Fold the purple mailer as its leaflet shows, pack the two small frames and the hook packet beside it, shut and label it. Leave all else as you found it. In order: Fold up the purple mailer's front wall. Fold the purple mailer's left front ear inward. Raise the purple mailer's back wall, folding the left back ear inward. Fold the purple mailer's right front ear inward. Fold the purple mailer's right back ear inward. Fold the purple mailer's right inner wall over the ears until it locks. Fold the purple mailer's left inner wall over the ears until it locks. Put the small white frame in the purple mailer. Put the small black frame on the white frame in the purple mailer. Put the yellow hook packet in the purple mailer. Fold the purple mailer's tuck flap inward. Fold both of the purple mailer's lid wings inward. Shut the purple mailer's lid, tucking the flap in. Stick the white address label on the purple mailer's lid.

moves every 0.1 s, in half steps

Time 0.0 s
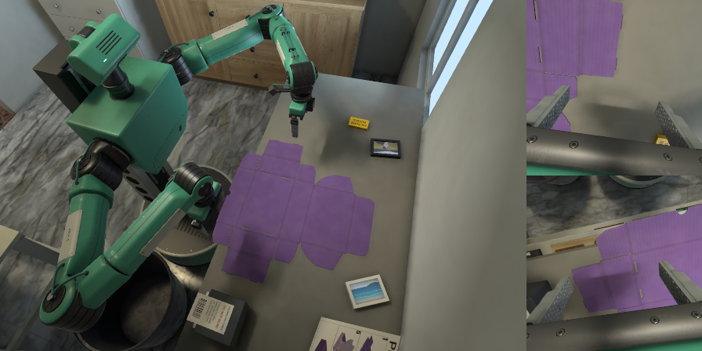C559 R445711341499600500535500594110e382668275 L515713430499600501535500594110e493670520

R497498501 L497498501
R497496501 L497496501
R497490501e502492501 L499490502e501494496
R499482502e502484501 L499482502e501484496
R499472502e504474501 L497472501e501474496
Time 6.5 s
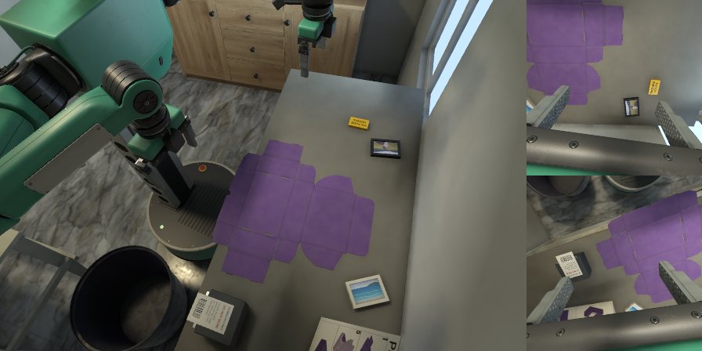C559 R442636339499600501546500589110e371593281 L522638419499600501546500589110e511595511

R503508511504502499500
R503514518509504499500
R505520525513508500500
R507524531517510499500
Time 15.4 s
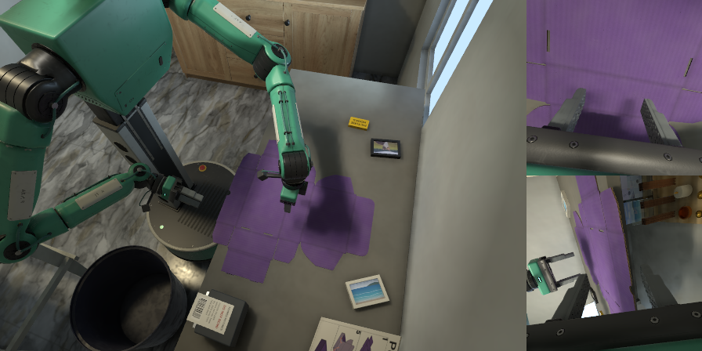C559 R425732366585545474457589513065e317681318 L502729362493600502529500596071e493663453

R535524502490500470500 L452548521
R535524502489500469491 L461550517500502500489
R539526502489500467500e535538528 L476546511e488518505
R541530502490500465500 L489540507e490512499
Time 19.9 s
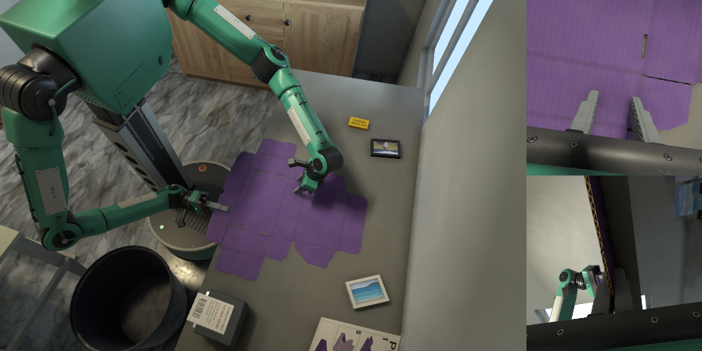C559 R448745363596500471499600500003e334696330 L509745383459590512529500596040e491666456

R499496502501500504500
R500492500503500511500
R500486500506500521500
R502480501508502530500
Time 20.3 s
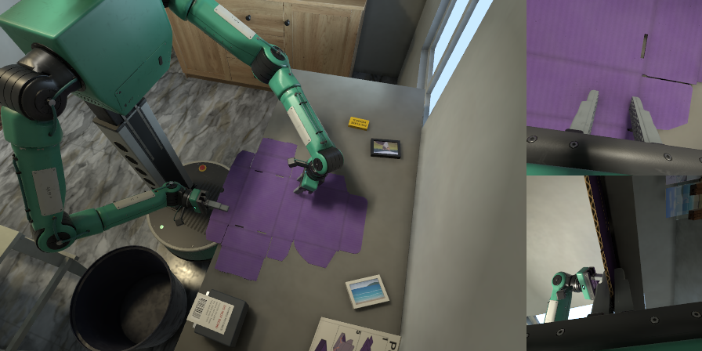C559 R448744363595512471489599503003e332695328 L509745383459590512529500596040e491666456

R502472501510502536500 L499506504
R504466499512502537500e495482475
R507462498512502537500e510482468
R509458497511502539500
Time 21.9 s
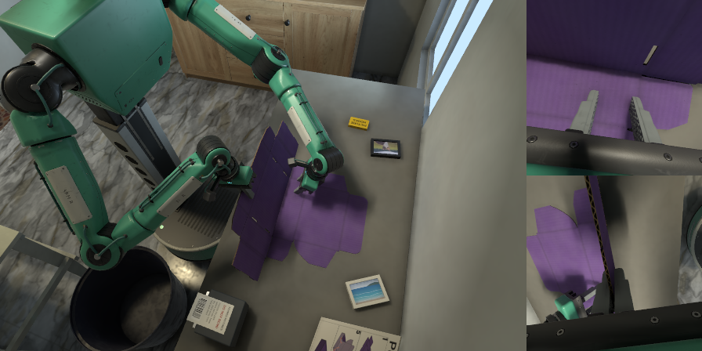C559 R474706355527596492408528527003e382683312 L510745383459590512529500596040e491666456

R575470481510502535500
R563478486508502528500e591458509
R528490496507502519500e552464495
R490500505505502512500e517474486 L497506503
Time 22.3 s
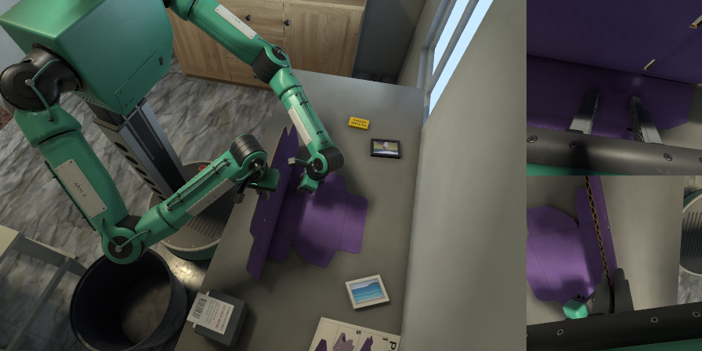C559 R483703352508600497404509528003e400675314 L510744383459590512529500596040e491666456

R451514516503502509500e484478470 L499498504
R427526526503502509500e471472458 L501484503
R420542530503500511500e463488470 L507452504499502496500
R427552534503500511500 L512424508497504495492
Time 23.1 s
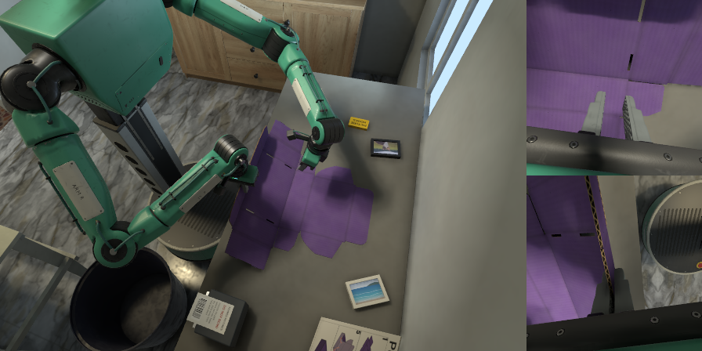C559 R465721370501600500404501529003e393678312 L514723395470595511537501593015e500661475

R519558581 L504474610492514485500e518486625
R521556575 L501484613492514485486
R522550565499500502500 L494492613494514486500
R521544555 L487492611494514486500
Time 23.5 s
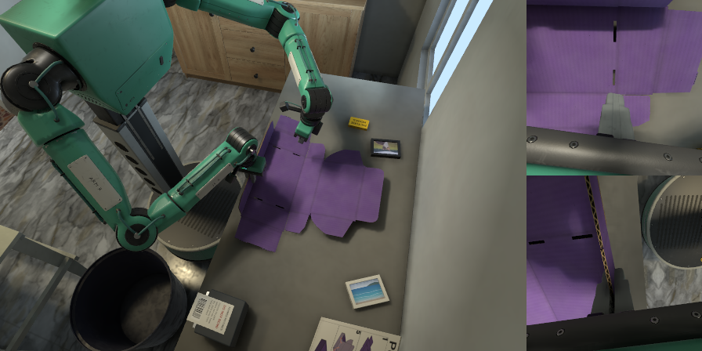C559 R470732385500600500405500530003e399684324 L514720419482598508547502588000e502658502

R518536543 L472494604492514485500
R515528534 L457498598492514485500
R515524528 L437502583494514486500
R512524523 L420504569494514486500
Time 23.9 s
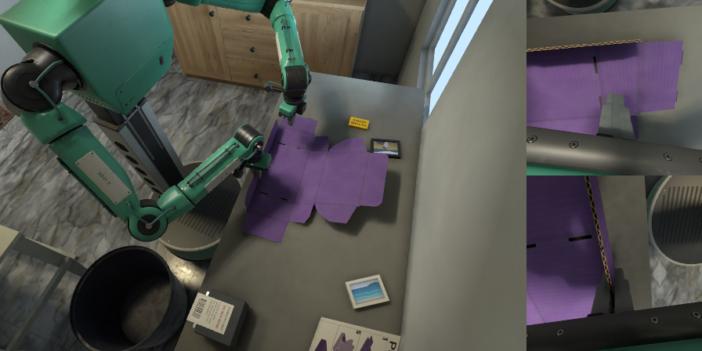C559 R474738392500600500405500530003e404687331 L504720438494600503556501583000e497655526

R508518515 L408508555493512487500e470490570
R505512510 L404508546495510490500e473492554
L416508535
L434506526499502497500
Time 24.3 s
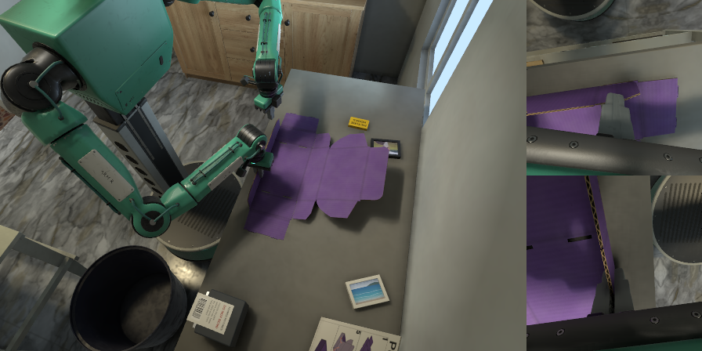C559 R475741394501600500405501530003e405688334 L488722447500600500560500580000e491654539

L460504515
L481500507
L494498500
hold
hold
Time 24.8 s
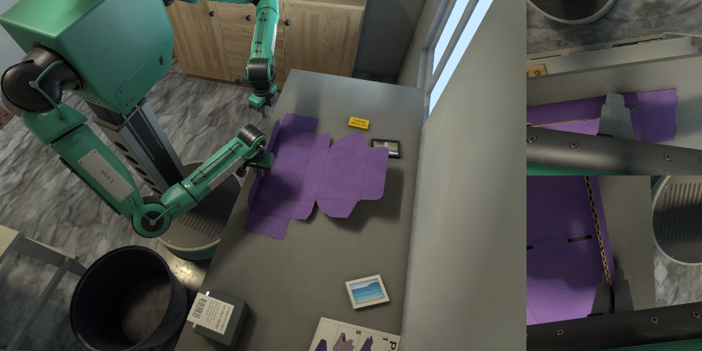C559 R475741394500600500404501530003e405688334 L483722449500600500560500580000e489654541

hold
hold
R496500499 L497500497
R497500497 L497500495
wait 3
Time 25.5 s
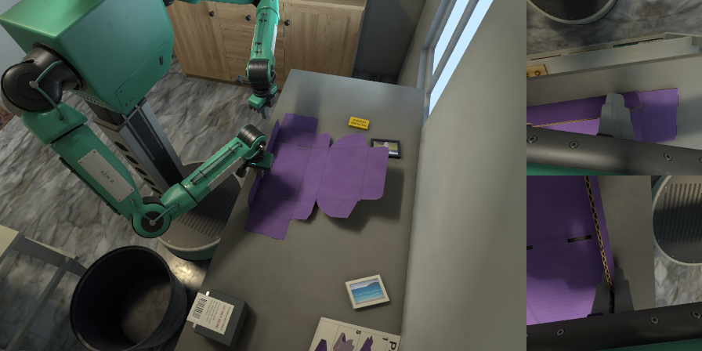C559 R475741394501600500404501529003e405688333 L483723448500600500560500580000e489655541

L499514502
L503532503
L515552505502502501500
L528560504
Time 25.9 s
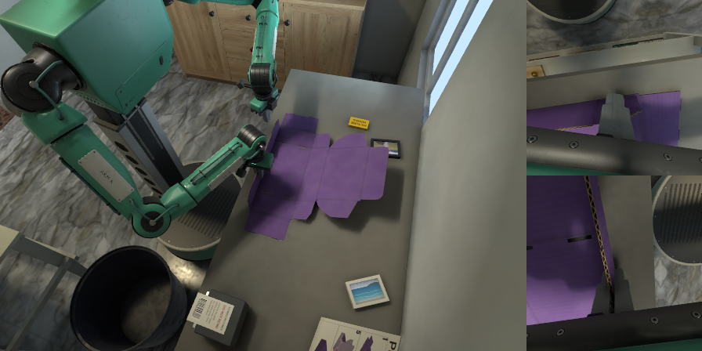C559 R475741394501600500404501529003e405688333 L484729449500600500561500579000e488656541

L546550502500498500500
L557528492498494499500
L563510473498490499500
L558502455501486498500e523510453
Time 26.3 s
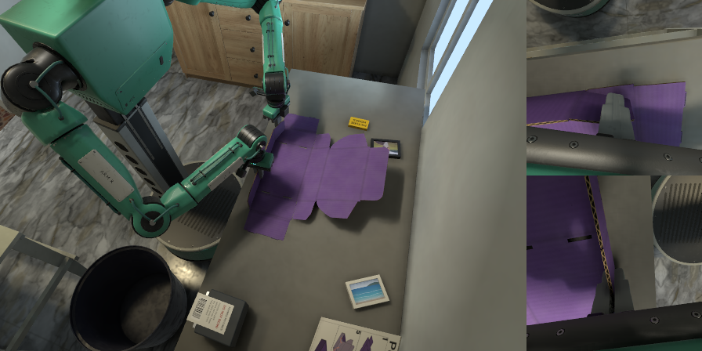C559 R475741394500600500405500530003e405688333 L494736448499600500559501581000e489659538

L540498437501482498500
L516496428500478500500
L486496429500476500500
L463498436501474498500
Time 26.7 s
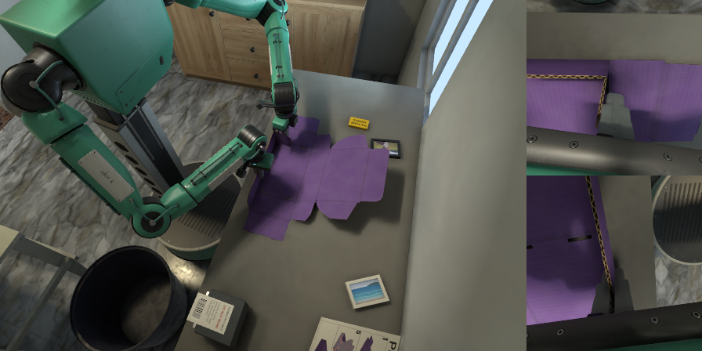C559 R476741394500600500405500530003e405687333 L500737434499600500545500589000e493663525

L448498452499476497500
L444498470498480499500
L460496488500488500500
L480492496
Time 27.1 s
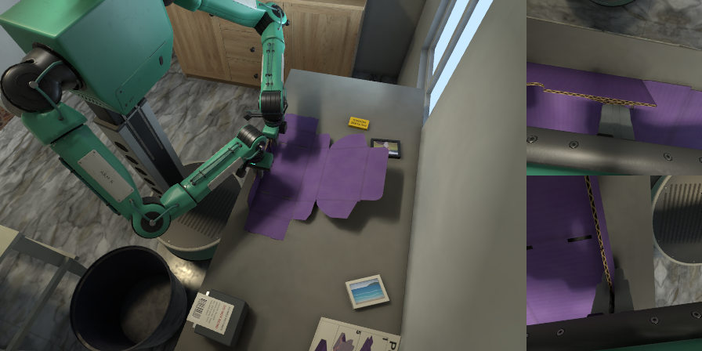C559 R475741394500600500404501529003e405687333 L491736427500600500532500595000e491669519

L505478504500502500500
L529460509497508501500e517470514
L548446521494514506500
R498498499502502501500 L560444529490518512500
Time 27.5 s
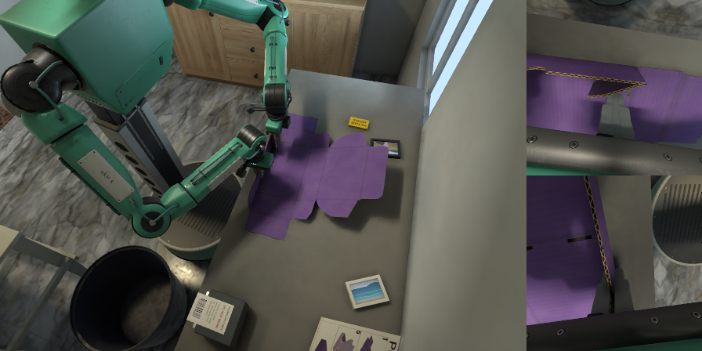C559 R475741394500600500404500529003e405687333 L496729428498600498537502593000e494664522

L566456537483520516500
R496498499504500499500 L567470540479518521521
R496498499506500500500 L570484536476518524500
R496496499506500500500 L575494529476518524535
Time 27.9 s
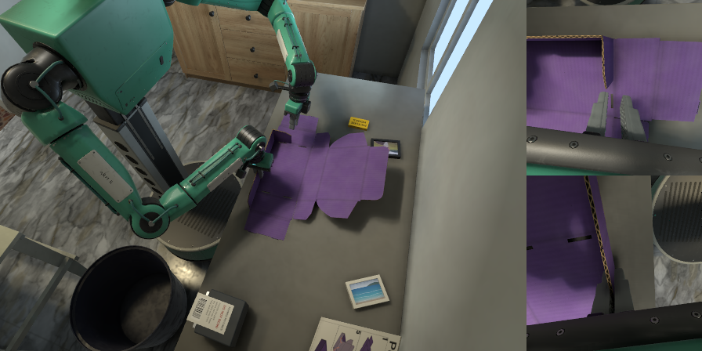C559 R475740394501600502404500529003e404688333 L511723436483597485547521586021e493656533

R496498499504500499500 L578504520476518524500
R496498499504500499500 L578510512475518526520
L578516505473518525500
L577520501474518523510
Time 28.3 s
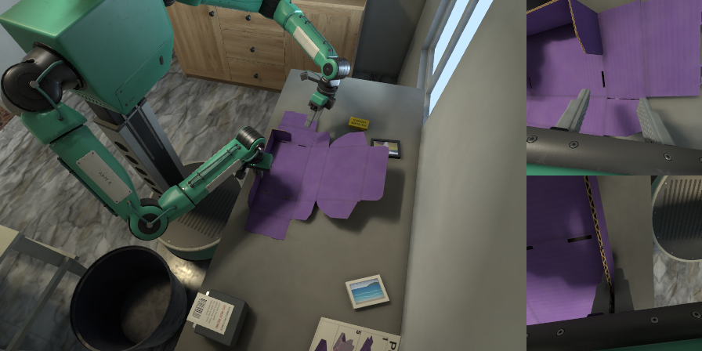C559 R475740394502600503404501529003e404688332 L528725439462588471551546573060e494657529

R498500499 L565518499480516519500
L551512499485512514500
L528506498491506508500
L511502499497502503500
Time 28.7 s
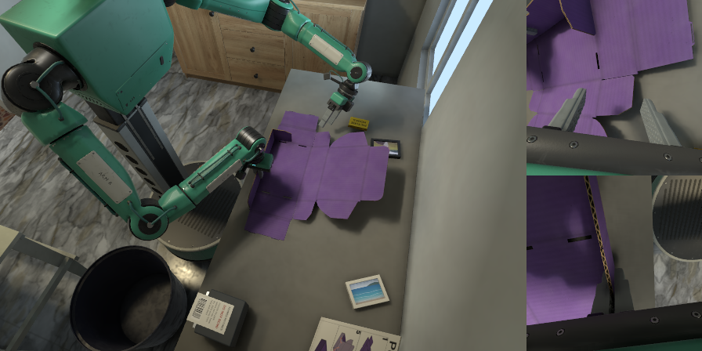C559 R475740394501600503404500529003e404688332 L539728439450579465550560562070e497660517

hold
hold
hold
L497508497
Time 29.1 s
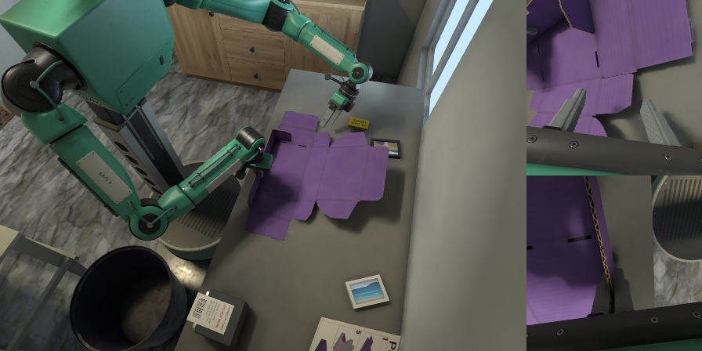C559 R475740394502600503404501529003e404688332 L540728439449578464550561562070e498660516

L495518494498500499500
L492530485
L491534476
L487528469497500501500
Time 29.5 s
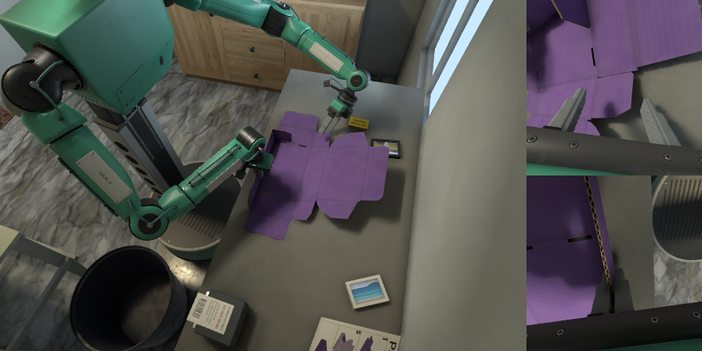C559 R475740394501600503404501529003e404688332 L538735435449578464550562561070e497663513

L483516467497500501493
R497500501500500500500 L482500478497500501500
R497502501499500502500 L483490488498500499488
R497500501497500501500 L485488495497500501500
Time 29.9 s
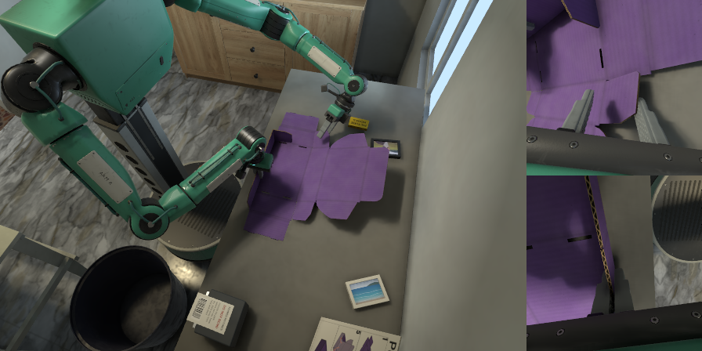C559 R475740394501600502405500530003e404688333 L536736432448577462549563560051e496665511

R497500501497500501500 L486492498497500501484e500496506
R497500501497500501500 L486498498
L485500495498500499484
R498500499499498502500 L484504491
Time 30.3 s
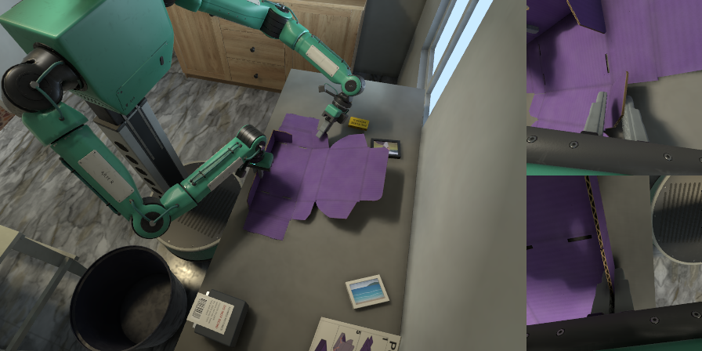C559 R475741394500600500405500530003e405688333 L533735431448576461549564559020e496665513

R498500499 L486504490498500499495
L490506491
L495506494
L498506499
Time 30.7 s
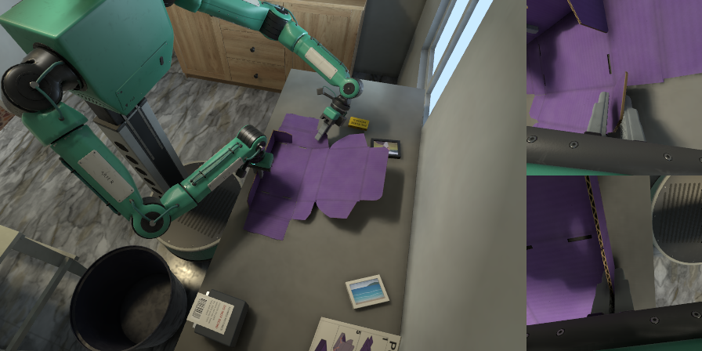C559 R475741394500600500405500530003e405688333 L532737430448576461549564558015e495666512

hold
L497500501
L498498499500500500485
hold
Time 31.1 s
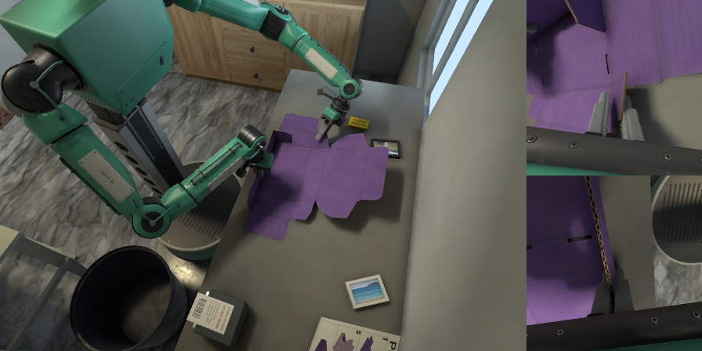C559 R475741394500600500405500530003e405688333 L532738430448576461549564559014e495666512

hold
hold
hold
L496500501504496495500
L494498500505494489500
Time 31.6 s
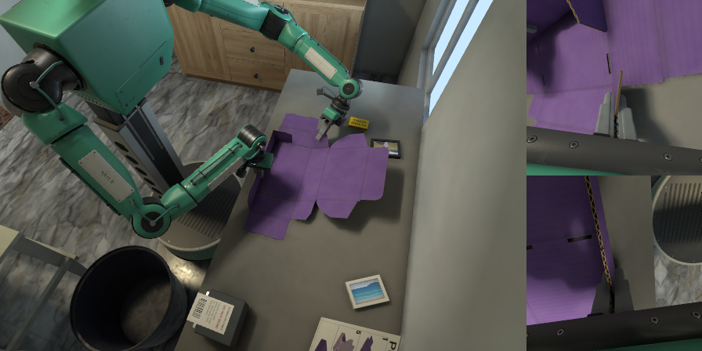C559 R475741394501600500404500529003e405688333 L532737430449577461550563560002e495666512

L490498499510490480500
L489496496513486473500
L485496495514482467500
L485494495514482467500
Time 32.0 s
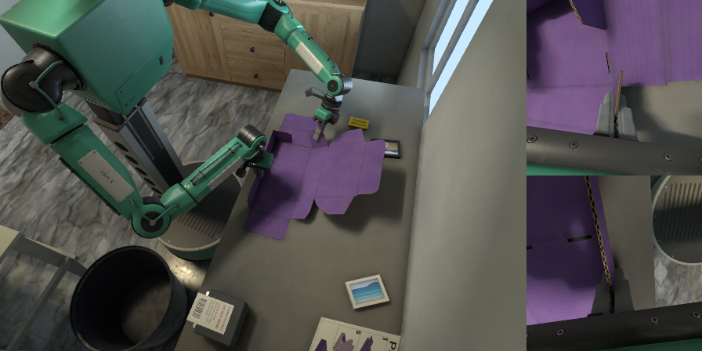C559 R475741394501600500404501530003e405688333 L530736429469588464554547569002e494664521

L485494495514482467500
L485496495514480467500
L485496495512480468500
L487498496512480468500
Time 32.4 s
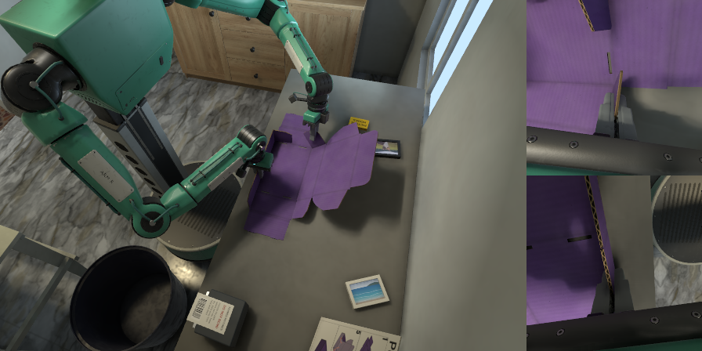C559 R475741394500600500404500530003e405688333 L527735428496596471553527581002e493661527

L487500496510478468500
L485502495508476469500
L485502495508476469500
L484502497508478469500e493516489
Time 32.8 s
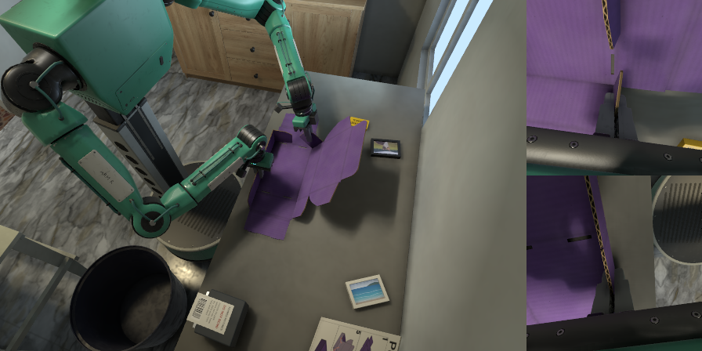C559 R475741394501600500404501530003e405688333 L524735428519596478544512589002e491663529

L486504498504480468500
L486504498500484466500
L485506500497488463500
L487508502493494462500
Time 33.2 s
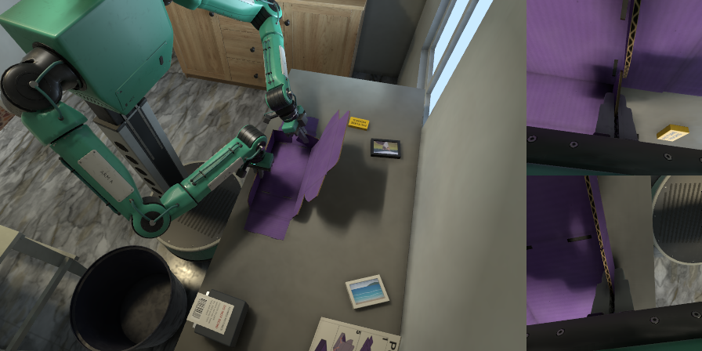C559 R475741394500600500404500529003e405687333 L521736428548586481534502594002e487668529

L487510502489496461500
L489512503490498464500
L489512503491500468500e475526505
L491512501493500475500e483518501
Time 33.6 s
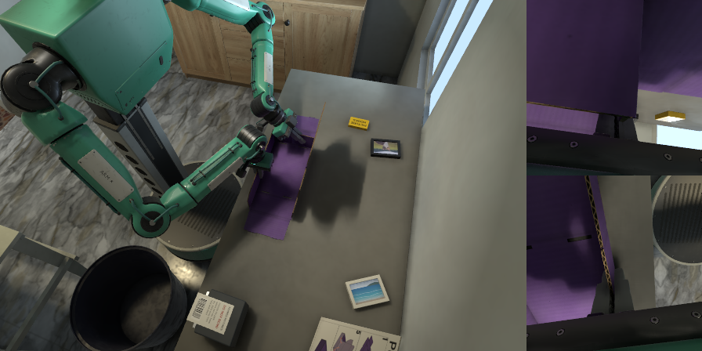C559 R475741394500600500404500529003e405688333 L519738428566571476534501594002e481674532

L496508501496500484500e489512496
L498506499
hold
hold
R498498499499500502500 L500506500501498498500
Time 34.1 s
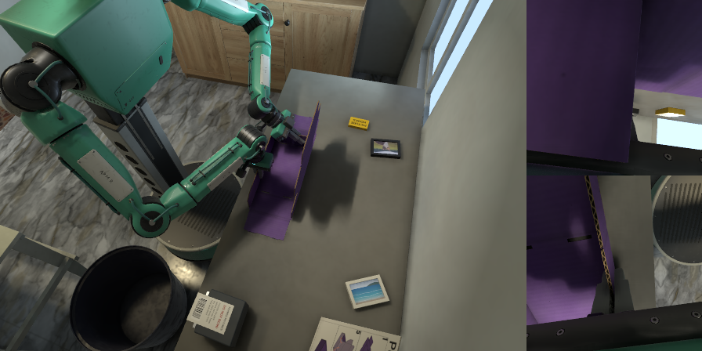C559 R475741394501600500404501530003e405687334 L518738428571565474534501594002e479675532

R498498499499500502510
L497508501499500496500
R497498497499500502522 L497510501498500493500
R494496486 L497512501499500491500
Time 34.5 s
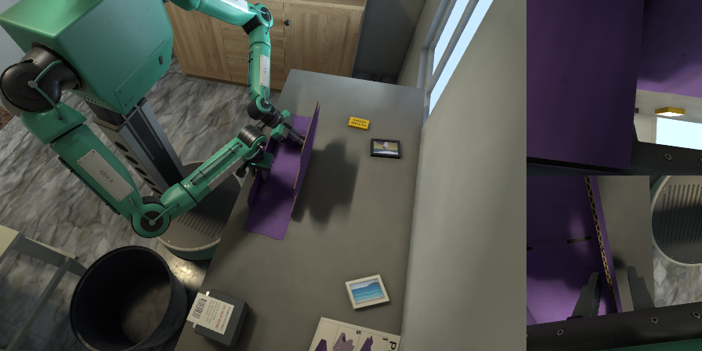C559 R475741393500600500404500530034e405687334 L518738428572564474533500594002e478676532

R490492470 L497512501499500491500
R485488445
R481484427
R480482416
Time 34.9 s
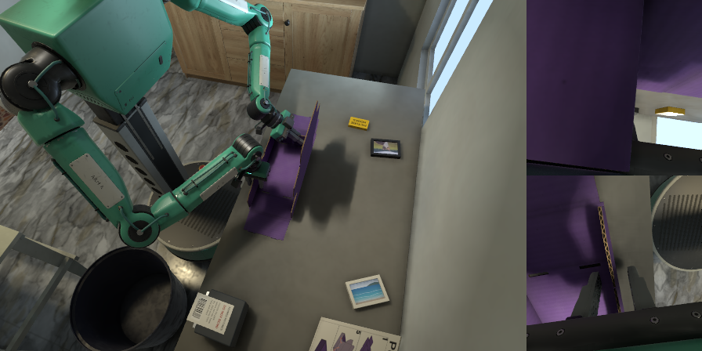C559 R472738381499600500405500530034e400685326 L518738428572564474533500594002e478676532

R487482419
R508484433
R529490453
R553494485
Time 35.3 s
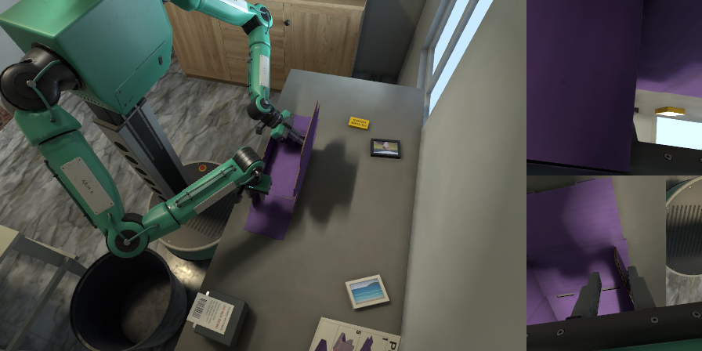C559 R475736369499600500405499530035e397681318 L518738428572564475533500594002e478676532

R567496512
R565498539
R554498554499500497496
R530498566
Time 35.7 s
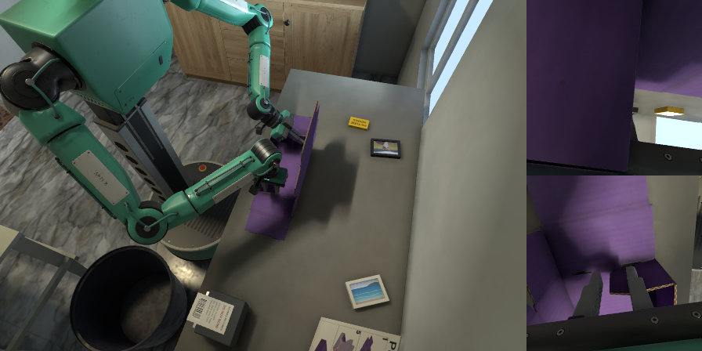C559 R486736375499600499404500530031e408681327 L518738428572564475533500594002e478676532

R505498573500500500484
R476500570
R458500562500500500485
R452500546
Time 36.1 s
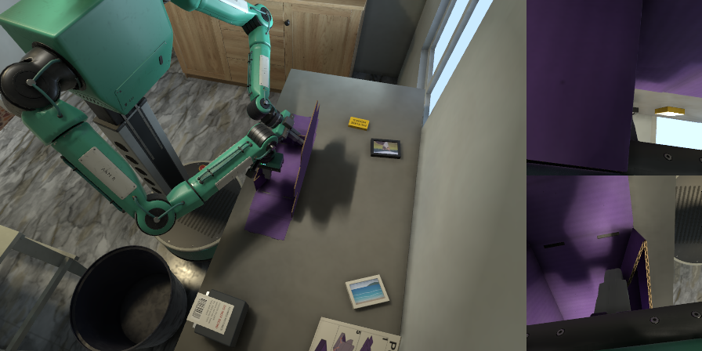C559 R482736391500600499404500529000e411684334 L518738428572564474533500594002e478676532

R462498528
R479492508
R494484494503500499500
R505466470509502499500
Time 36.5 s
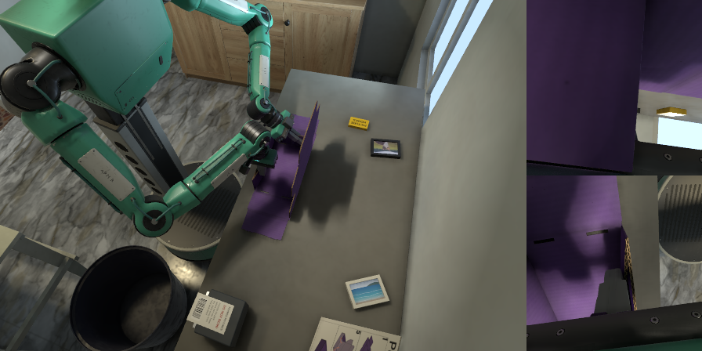C559 R479734392500600500405500530000e409685333 L518738428572564473534501594002e478676532

R513452450515502498500
R519452431523504494500
R517462424531504493500
R511476418536506490500
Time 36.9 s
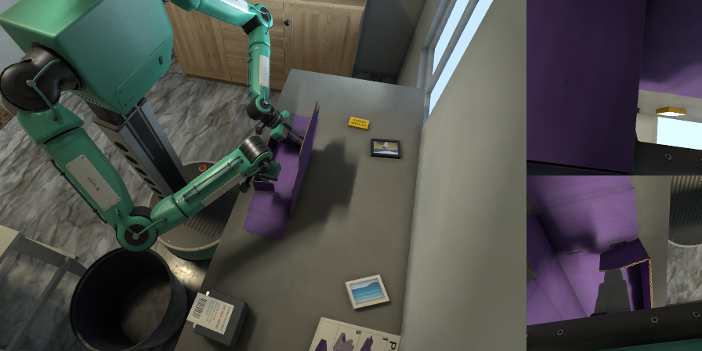C559 R483725378505598519405498532000e402682323 L518738428572564474534500594002e478676532

R509490415537506488500
R510500413537508488500
R514504414538508491500
R527508420536506490500
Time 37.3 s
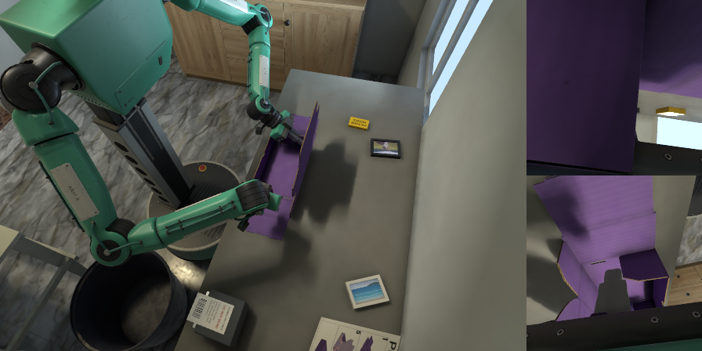C559 R485725360513589544407496537000e389681314 L518738428572564474534500594002e478676532

R541512427534506492500
R561518437525504493500
R577524453516502495500
R585528482507502498500
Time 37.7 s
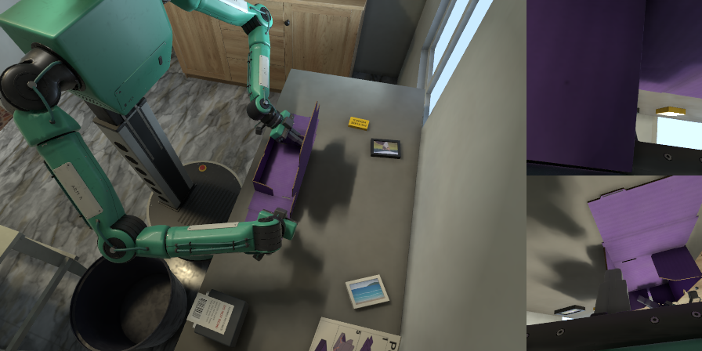C559 R499729347518579559408493538000e394681316 L518738428572564474534500594002e478676532

R578532512
R549530538499504502500
R512526550501508504500
R476518545501518509500
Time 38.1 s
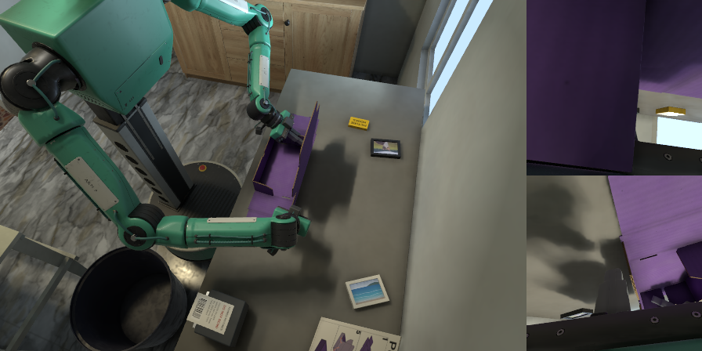C559 R507735354519579559410491542000e405681324 L518738428572564474534500594002e478676532

R455512536503526511500
R451512531503532509500
R461512532505536506500
R471510533502538501500
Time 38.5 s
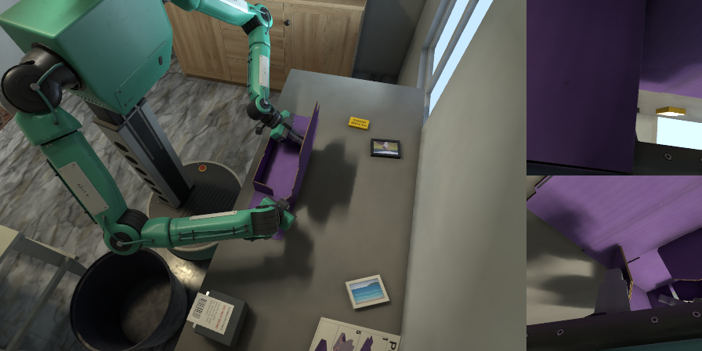C559 R499738360527579555421485560000e392688323 L518738428572564474534500594002e478676532

R479510533501538498500
R488508532499538496500
R494508532495538494500
R499508531494538494500
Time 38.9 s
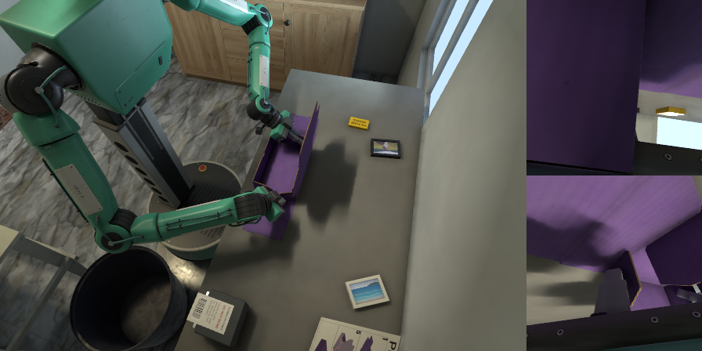C559 R496740368545579542443489582000e381694327 L518738428572564474534500594002e478676532

R501508532491538495500
R505506533491538495500
R508504536491538495500
R514504536490540499500
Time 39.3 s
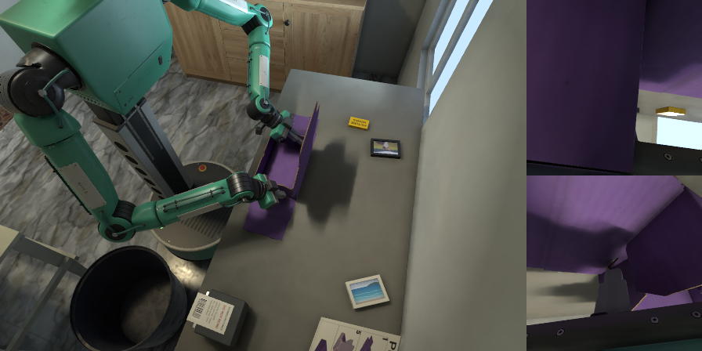C559 R497741373556579526464495593000e376700336 L518738428572564474534500594002e478676532

R520504538491540501500
R531502537496538505500
R536502534500536506500
R539500524502534507500
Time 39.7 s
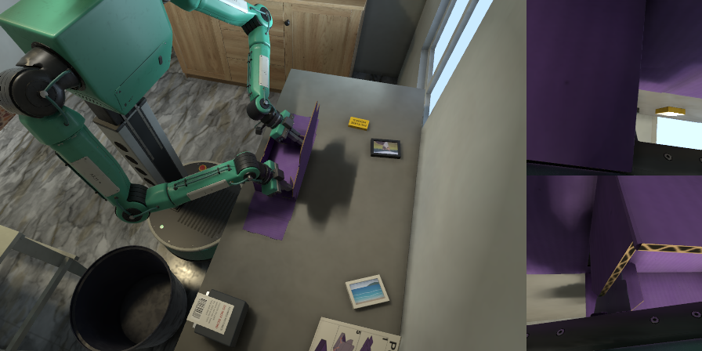C559 R503741380559581507492498600000e382705353 L518738428572564474534500594002e478676532

R533500516504528508500
R520498508505516506500
R503496499503508505500
R475488486507504504500 L499510502500500494500
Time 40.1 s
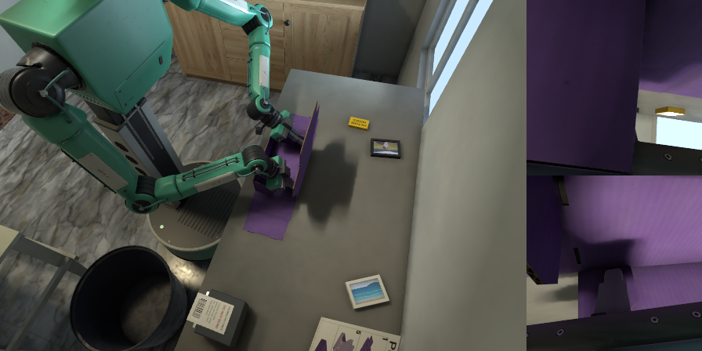C559 R507741382555583501507495600000e387705360 L518738428572564474533500594002e478676532

R454480473513500506500 L501510503499500496500
R439474460522498511500 L501508503501500498500
R432468448531500516500 L501506503500500500500
R435468438535500517500
